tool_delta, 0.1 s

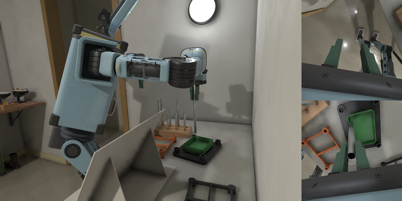R 217 187 954, 0 100 0, 78 0 -63, 15. L -81 163 1401, 0 100 1, 27 1 -96, 36. Base. Camera 1176, -1 19 98, 100 6 0

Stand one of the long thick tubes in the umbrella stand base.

R456526498500500500485 L500500500500500500500 B500500500
